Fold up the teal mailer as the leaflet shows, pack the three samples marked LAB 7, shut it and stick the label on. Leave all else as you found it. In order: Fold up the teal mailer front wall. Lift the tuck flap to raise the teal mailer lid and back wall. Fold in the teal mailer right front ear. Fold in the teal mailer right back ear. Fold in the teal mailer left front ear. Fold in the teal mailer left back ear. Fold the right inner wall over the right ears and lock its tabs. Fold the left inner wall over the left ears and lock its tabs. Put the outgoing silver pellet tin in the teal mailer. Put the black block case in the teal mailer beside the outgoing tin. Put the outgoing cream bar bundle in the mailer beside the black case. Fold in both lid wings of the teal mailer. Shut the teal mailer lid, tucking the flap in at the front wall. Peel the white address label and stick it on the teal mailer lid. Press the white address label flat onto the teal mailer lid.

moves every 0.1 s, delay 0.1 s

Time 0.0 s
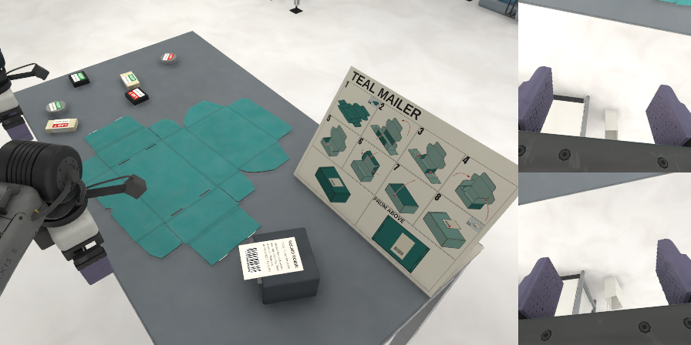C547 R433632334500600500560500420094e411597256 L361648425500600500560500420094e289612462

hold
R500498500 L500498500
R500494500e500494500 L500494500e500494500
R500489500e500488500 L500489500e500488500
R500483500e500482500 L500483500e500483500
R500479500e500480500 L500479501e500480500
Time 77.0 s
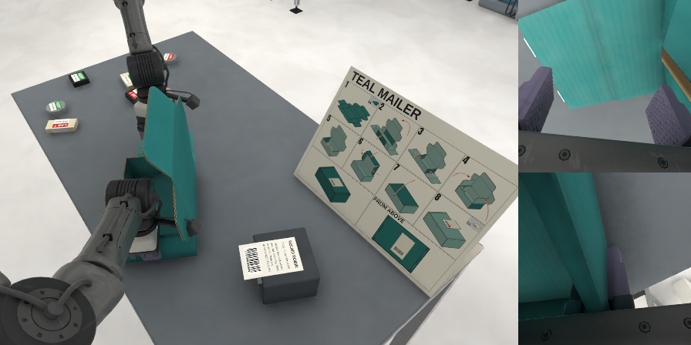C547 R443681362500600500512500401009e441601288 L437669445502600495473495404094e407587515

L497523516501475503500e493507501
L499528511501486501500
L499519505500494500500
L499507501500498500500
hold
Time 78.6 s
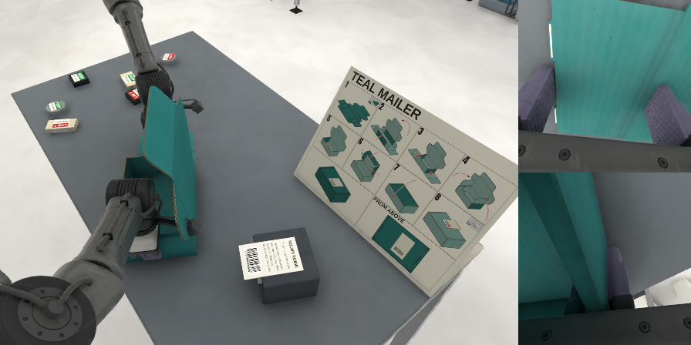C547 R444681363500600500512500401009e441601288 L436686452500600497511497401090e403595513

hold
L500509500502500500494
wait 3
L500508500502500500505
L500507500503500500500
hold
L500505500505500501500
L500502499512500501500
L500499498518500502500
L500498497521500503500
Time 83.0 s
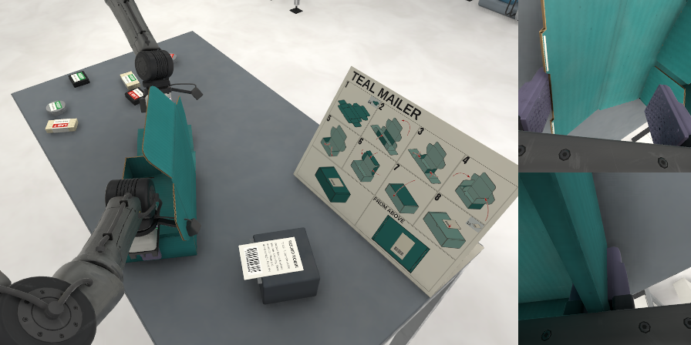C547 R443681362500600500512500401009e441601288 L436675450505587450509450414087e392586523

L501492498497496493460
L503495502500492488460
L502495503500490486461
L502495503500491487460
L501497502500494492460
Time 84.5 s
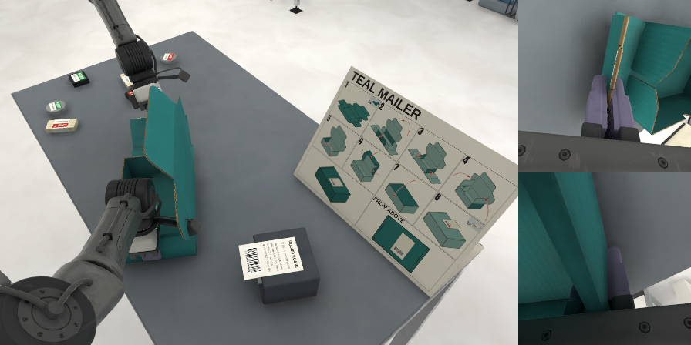C547 R443681362500600500512500401009e441601288 L438667448531585457511452413003e381587526

L503479477519501502500e529511486
L503480473521501503500
L503483471521501503500
L503486469521501503500
L503490468520501503500
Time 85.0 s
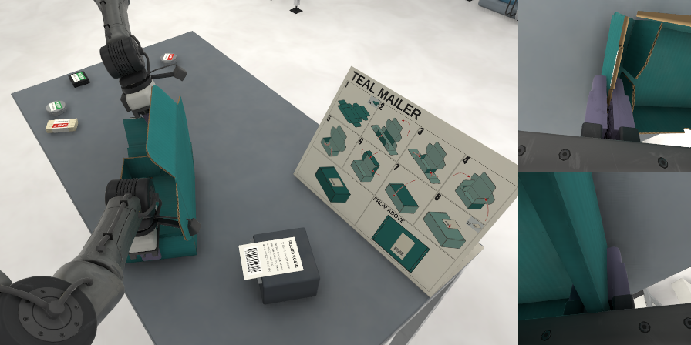C547 R443681362500600500512500401009e441601288 L439656436527596492512488401003e397594517

L503493468519501502500
L503497472517501502500e540514454
L502500477515501502500
L501502484510501501500
L500502490507501501500
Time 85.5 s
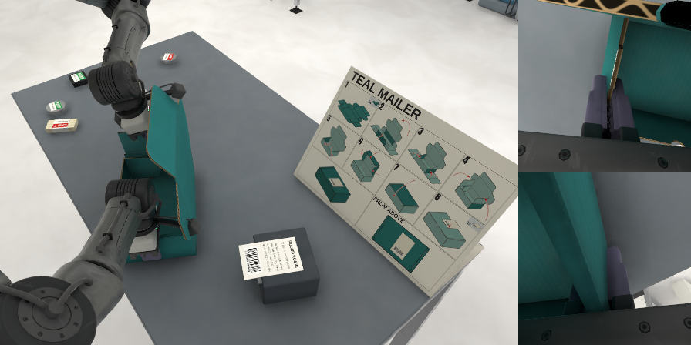C547 R443681362500600500512500401009e441601288 L441653422523595523512520403003e419603494

L499503501505501501500
L498504511505501501500
L497507518507501501500
L496509519509501501500
L497512518511501501500e501499500
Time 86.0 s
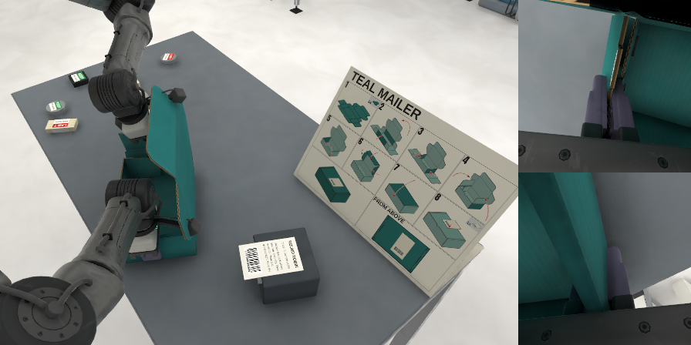C547 R443681362500600500512500401009e441601288 L440655427521591535512534407003e421604491

L497515516513501502500e507496495
L498515512514501502500e514494488
L498514508513501502500e516494485
L499509505508501501500e510496490
Le504498496
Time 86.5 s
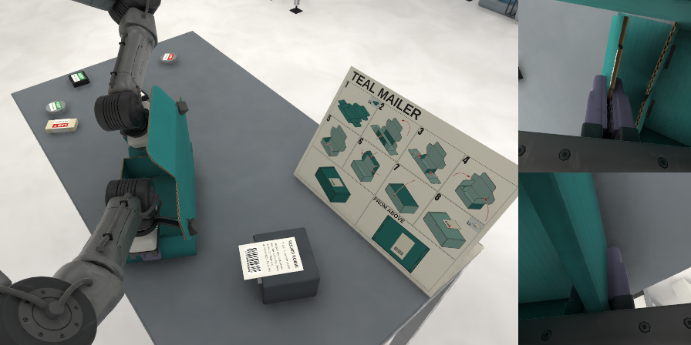C547 R443681362500600500512500401009e441601288 L440661432519582553510552415003e426602487

hold
L499500500
hold
L499501500502501500500
L499502501500501500500e505493498
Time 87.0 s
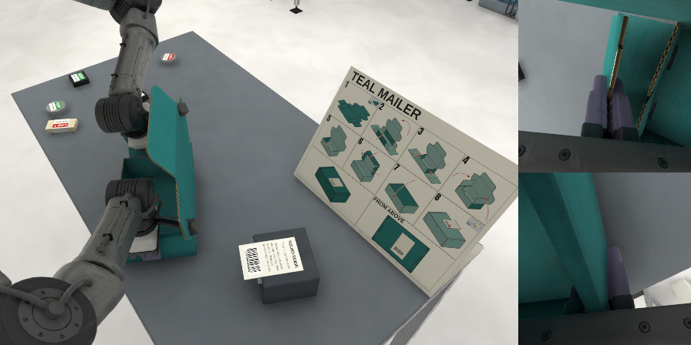C547 R443681362500600500512500401009e441601288 L440661432519582554510553416003e427601486

L499501506489501499500e498483518
L498499510477501497500e483480541
L497498512472500497500e467485552
L498497511472500497528e459489550
L498498510474501497500
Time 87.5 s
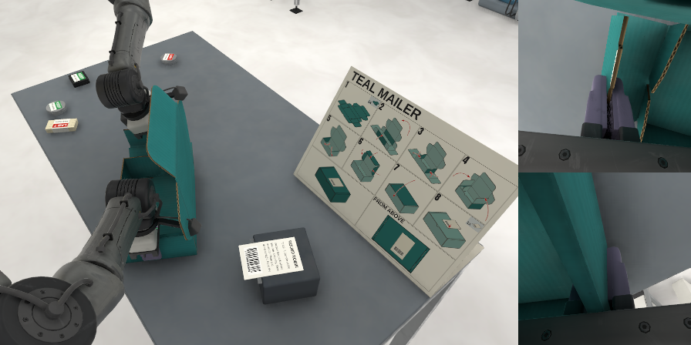C547 R443681362500600500513500401009e441601288 L439660437523594526512524404003e421595500

L498499509476501498540
L497499507480501500540
L497498507484501502540
L497490508487501504533
L495483509489501505500
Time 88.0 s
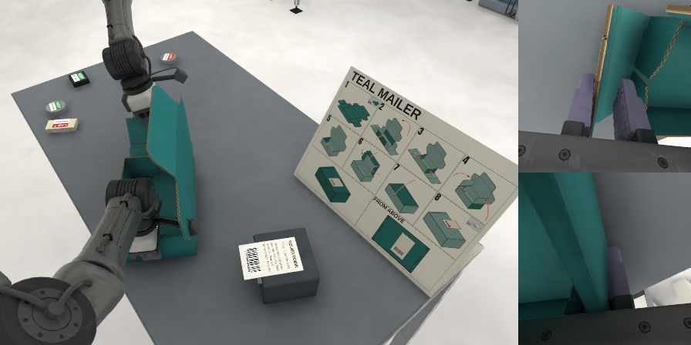C547 R443681362500600500512500401009e441601288 L438659441523597489511486402027e402588518

L494482514486502506500
L495486519483502507500
L496496527481503507500
L497506531481504506500
L497512533481504506500
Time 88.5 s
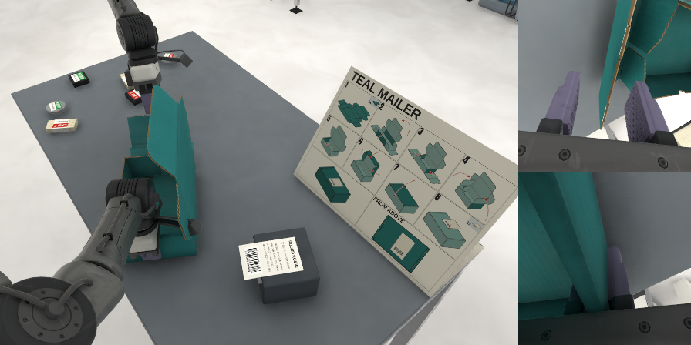C547 R443681363500600500512500401009e441601288 L435653451511591461510459409047e388577528

L498522523480503503500
L500534510480501499500
L501537494482500497500
L502531482484500498500
L502517474489500499500
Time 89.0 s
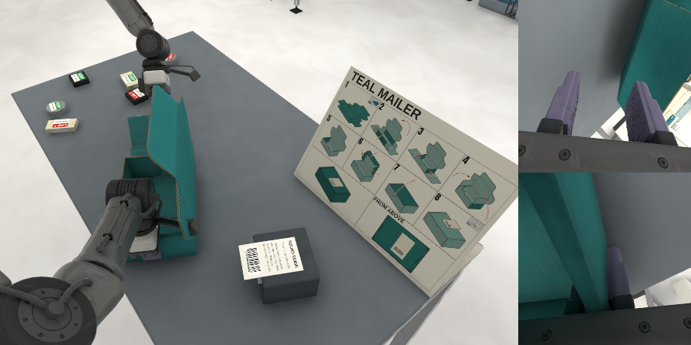C547 R443681363500600500512500401009e441601288 L435668457508573432508431428047e382581529

L503504471495500499500
L504496470
L504495469501500500500
L503496469503500500500
L504498469504500500503
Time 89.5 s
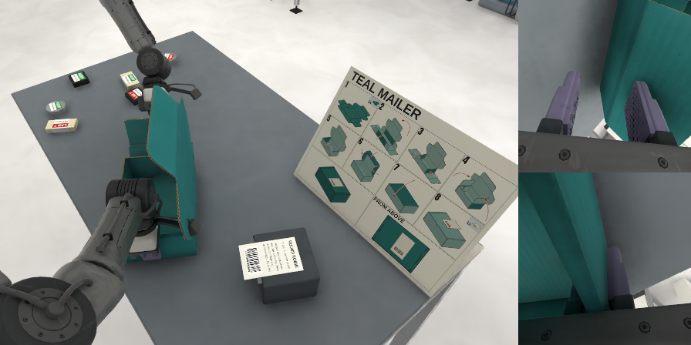C547 R443681363500600500512500401009e441601288 L437669442509568427508427432047e388588524

L504499471503500501500
L503499472
L503499475501500500500
L503500476
L502500478504500501500
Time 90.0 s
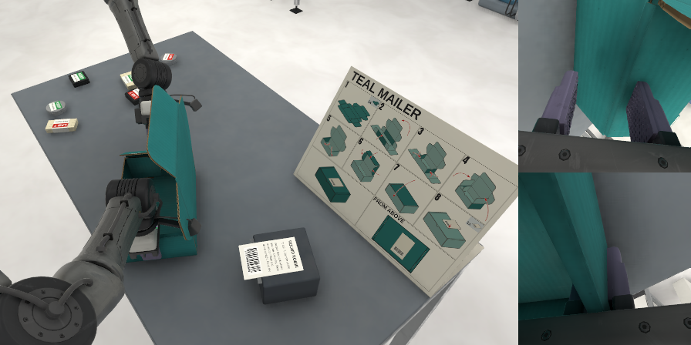C547 R443681363500600500512500401009e441601288 L439667427509570429508429430051e399589519

L501499480508500502500
L501501483514501502500
L501504491520500502500e519504485
L501504497516500502500
L501503500508500501500
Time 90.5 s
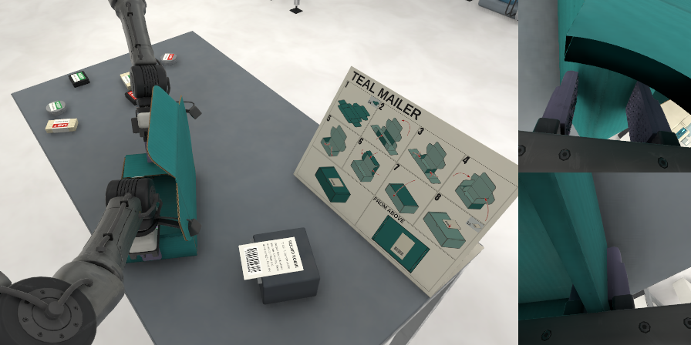C547 R443681362500600500512500401009e441601288 L439667419506584446509445417050e408591512

hold
hold
L498506500511500502497
L496511499522500503490
L495515498526500503500
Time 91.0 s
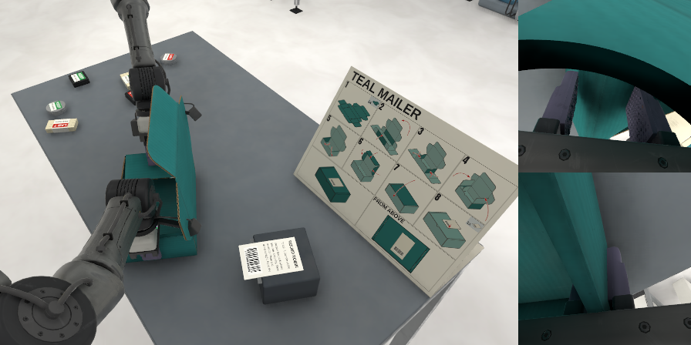C547 R443681362500600500512500401009e441601288 L439669419505590457510457410050e411592509

L493518500526500503478
L493520504525500503500
L494519506523500503490
L494514509520500503466e516505477
L495508511517500502500e513501483
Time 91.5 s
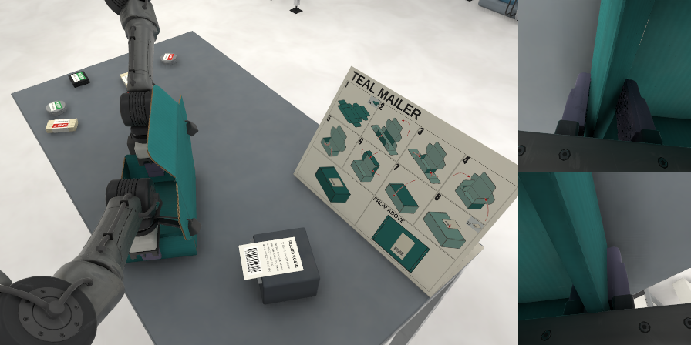C547 R443681363500600500512500401009e441601288 L437677420500600500512500401029e422598495

L496504512514500502500
L496503508512500502500
L497502505511500502500
L498500505510500502500
L499500502507501502500
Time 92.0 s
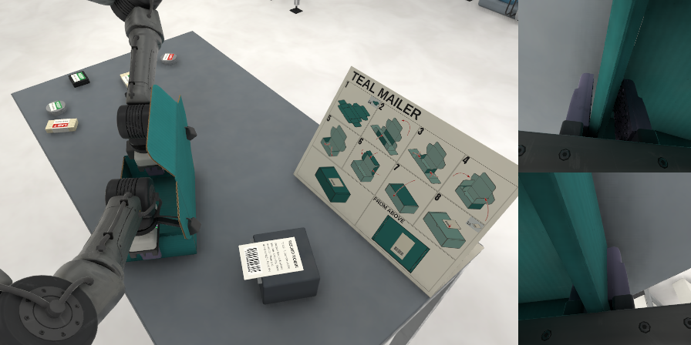C547 R443681363500600500512500401009e441601288 L435678423498598521512521403023e428598487

hold
hold
hold
hold
L498504501503500501507
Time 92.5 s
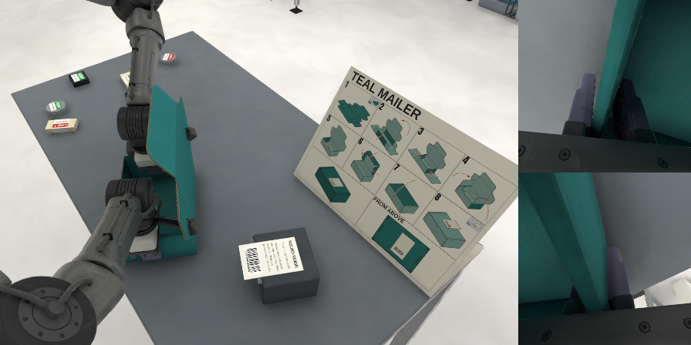C547 R443681363500600500512500401009e441601288 L436678423498597524512524404021e429598486

L498507501
L498510500
L498514500
L498518500502500501507
L498518500502501501507
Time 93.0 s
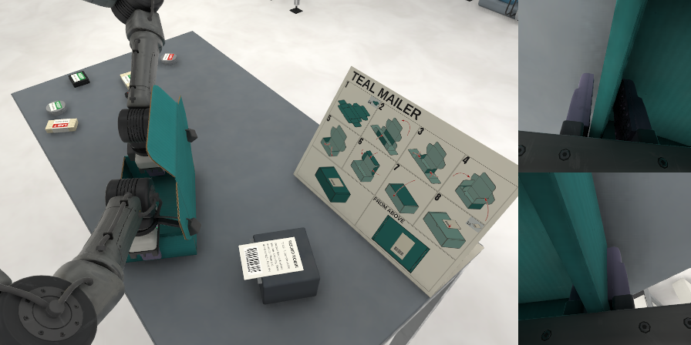C547 R443681363500600500512500401009e441601288 L436680424497597525512525404024e428599485

L498516500
L498519499
L498518499500501501507
L498516499499501501510
L498511500499501500504
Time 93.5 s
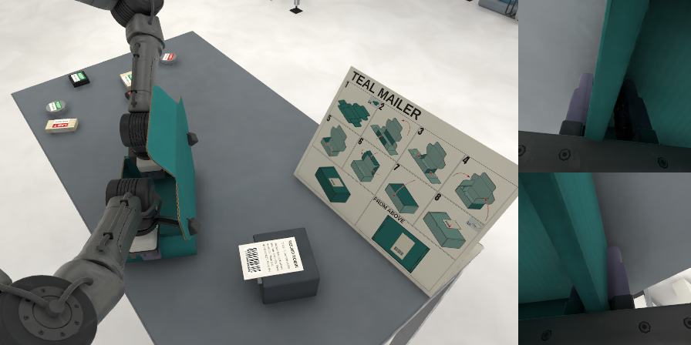C547 R443681363500600500512500401009e441601288 L436682424497597525512525404029e428601484

L499506500497500500500e499499503
L498503500493500499497
L499501500489500498500
L499500499486500499500
L499500499485501498497
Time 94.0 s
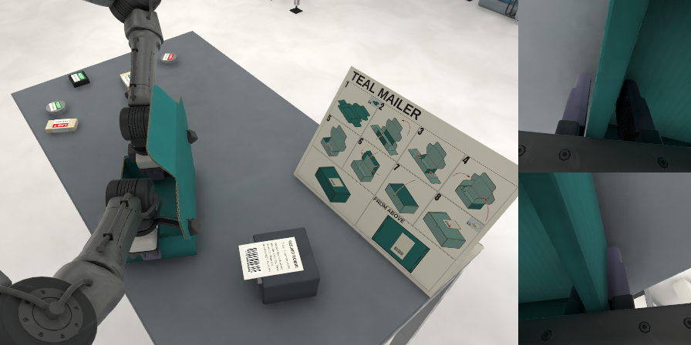C547 R443681363500600500512500401009e441601288 L436681422499599512512512401029e426600488

L499500499490501498500
L499501499496500500497
L500501499
L500501500499500500497
hold
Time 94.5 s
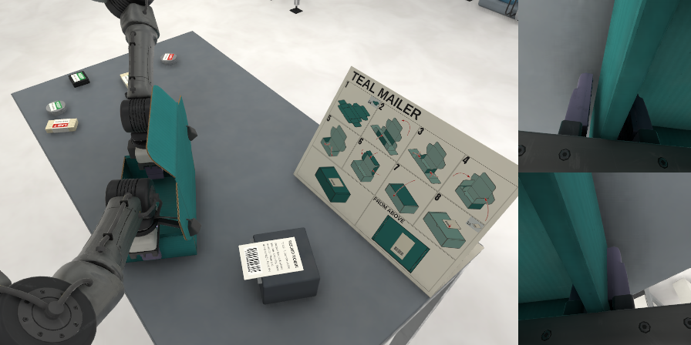C547 R443681363500600500512500401009e441601288 L435681422500600500512501401026e423599494

L500501501500500500497
hold
hold
L500500500500500500497
hold
hold
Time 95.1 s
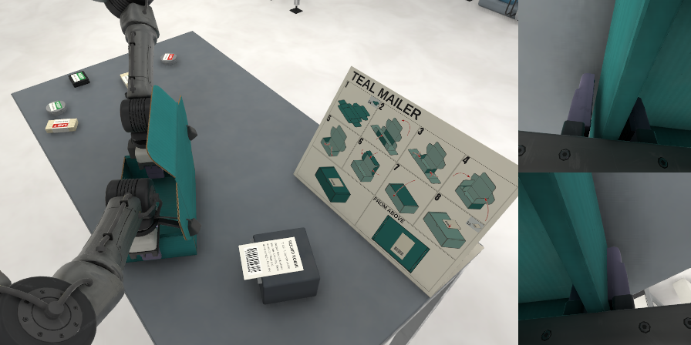C547 R443681363500600500512500401009e441601288 L435681422500600501512501401023e422599494

hold
L500501500500500500497
hold
L500500500500500500497
hold
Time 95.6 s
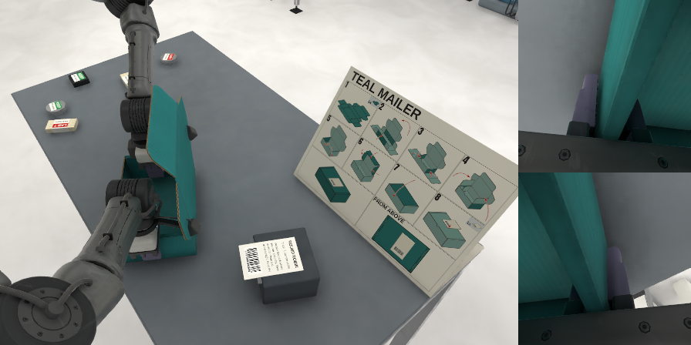C547 R443681363500600500512500401009e441601288 L435681422500600500512500401014e422599494

hold
R500501500500500500517 L500501500500500500512
hold
hold
hold
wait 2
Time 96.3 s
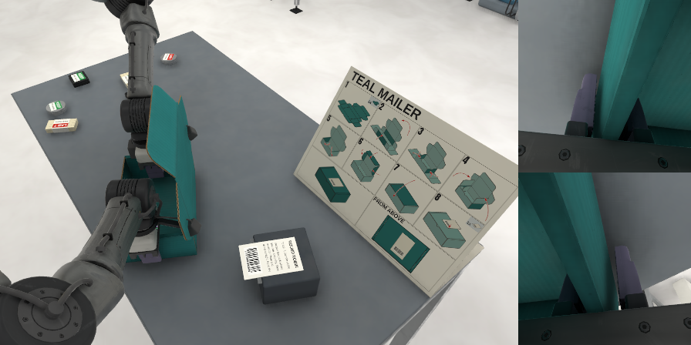C547 R443681363500600500512500401026e441601288 L435681422500600500512500401024e422599494

R500490500 L499489500
R500470500e507484494 L499468501e504483509
R500453500501498499514e510474490 L500451504499501500540e505473515
R500446499502494498500 L501445508498502500540e501469520
R498446499504486496500 L498452519497503501540e491468528
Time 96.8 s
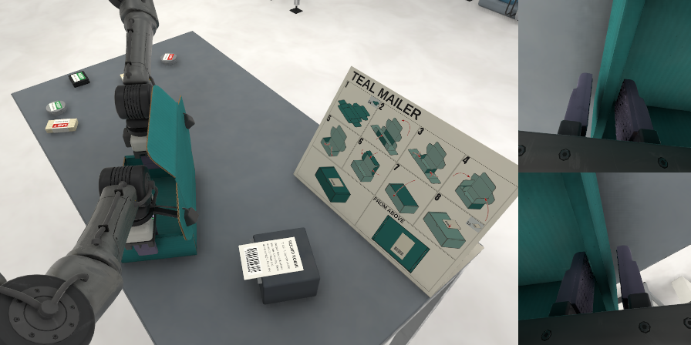C547 R443670362501600501513501401026e444595286 L435669422500600500511500401026e423593498

R497447498508475493500 L495463534497504501540
R498451497510468491500 L494477547497505501535
R499454495511465490500 L493490554496505500500
R502458492511465490500 L493499556496505500500
R506462487512464490500 L492502557497505501500
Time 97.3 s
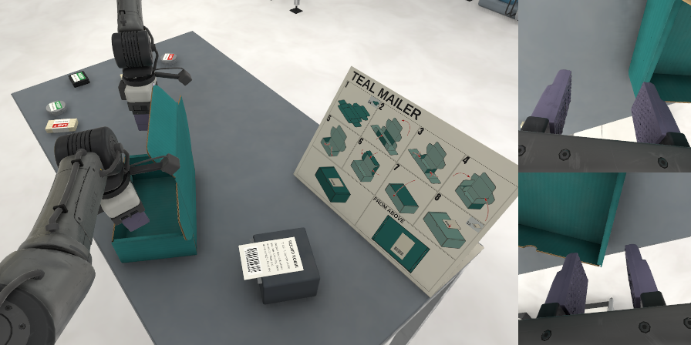C547 R443643361510598518556509417040e444578273 L433652441499600494504494400066e409578517

R512467484512465490500 L493503556498505501500e455479526
R519472482511466490500 L493503554498505500500e457480521
R525478484510467490500e479469473 L494503552499505499500
R528486486510470491500e486476485 L495504547500504500500
R530491487509473492500 L496504543500504500500
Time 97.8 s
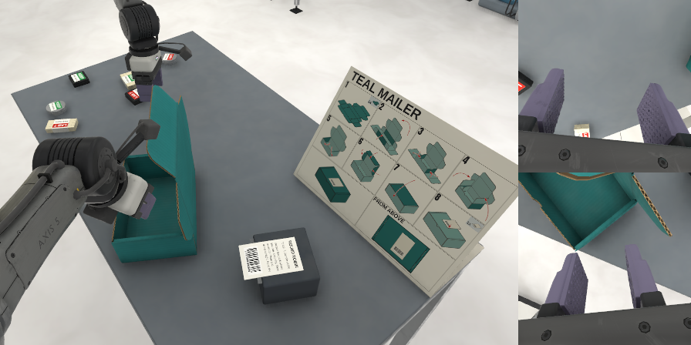C547 R450626353508590544595507469040e432561255 L429654471498599489494489401074e385568531

R533499488508475493500 L495505546500504500500
R535506491508476493500 L493506553500505500500
R526507496506483494500 L494506557501506500500
L494506557502506499500
R501501499 L493507556502507499500
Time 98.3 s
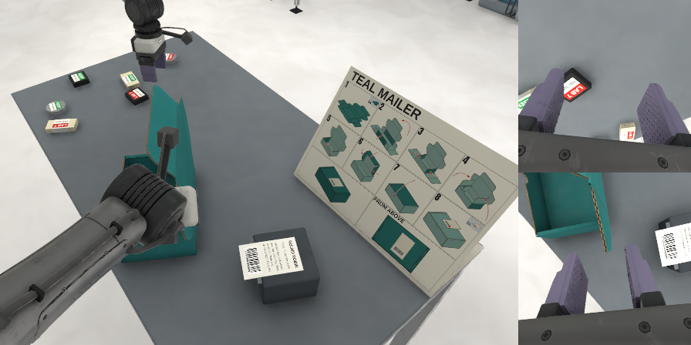C547 R467625348497582558599496511040e430560254 L426656497497599489486489402074e369563534

L493508557502507499500
L494509557503507499500
L494509556503507499500
L494510556503507499500
L495511557503507499500
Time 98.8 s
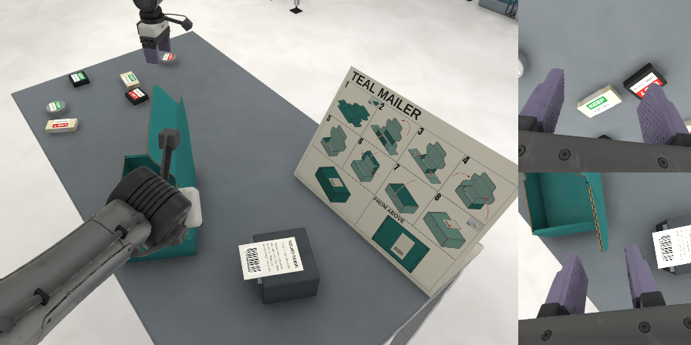C547 R467626347497582558599495512040e430560254 L423661528498600493474493404074e362561535

L495515555504507499500
L495518553504507498500e515507499
L495523545503506499500
L497526536502504499500
L498522520
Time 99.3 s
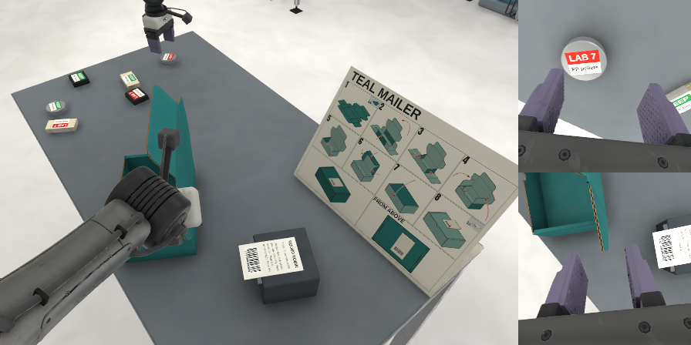C547 R467626347497582558599495512040e430560254 L420669556500600499462499407074e368565534

L499511507501501500500
hold
hold
hold
hold
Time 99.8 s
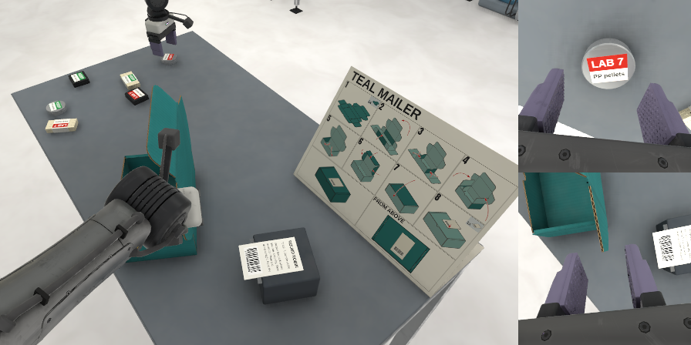C547 R467626347497582558599495512040e430560254 L420675562500600500460500408074e373569533

L504511497500499500500
L507521495500499500495
L506524494
R500500500 L502519498
L500512501
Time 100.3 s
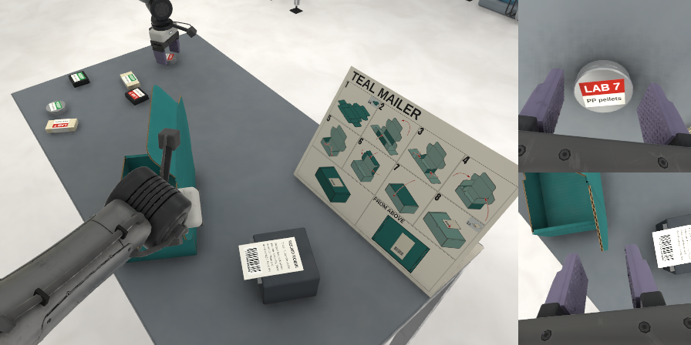C547 R467626347497582558599495512040e430560254 L422683560500600500461500408072e377573531

L500505500500500500495
hold
hold
L500500500500500500495
hold
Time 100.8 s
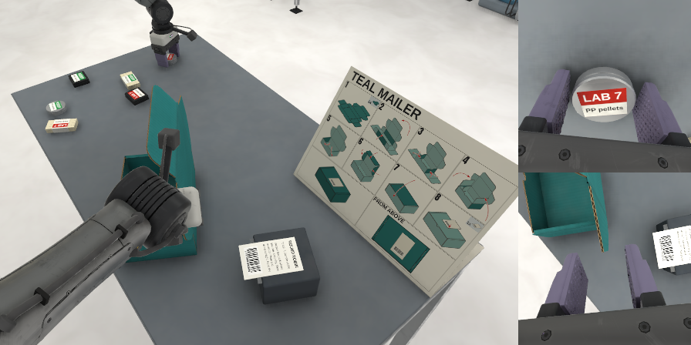C547 R467626347497582558599495512040e430560254 L422685560500600500461500408060e379576531

L500500500500500500495
hold
L500500500500500500495
hold
L500500500500500500495
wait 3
L498483493500501500500
L496467483500502500500
